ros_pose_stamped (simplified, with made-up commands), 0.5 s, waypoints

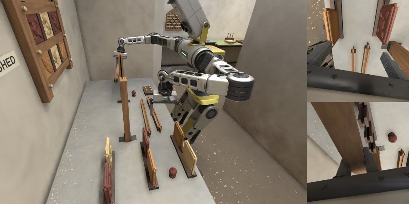R 514 -440 224, 20 28 -94, -98 15 -16, 26. L 310 300 223, 0 0 -100, 98 -17 0, 110. Base. Camera 508 930 695, -19 -83 -53, -98 21 3
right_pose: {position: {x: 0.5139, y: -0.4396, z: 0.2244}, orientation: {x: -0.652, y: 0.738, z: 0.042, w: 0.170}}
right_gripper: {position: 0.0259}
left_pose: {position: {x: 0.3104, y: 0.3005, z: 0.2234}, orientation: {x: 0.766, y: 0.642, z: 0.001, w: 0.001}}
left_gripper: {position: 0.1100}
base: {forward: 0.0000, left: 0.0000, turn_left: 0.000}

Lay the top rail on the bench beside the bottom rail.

right_pose: {position: {x: 0.4126, y: -0.4291, z: 0.2390}, orientation: {x: -0.655, y: 0.743, z: 0.068, w: 0.117}}
right_gripper: {position: 0.0007}
left_pose: {position: {x: 0.3103, y: 0.3007, z: 0.2234}, orientation: {x: 0.767, y: 0.642, z: 0.001, w: 0.001}}
base: {forward: -0.0001, left: 0.0000, turn_left: 0.000}
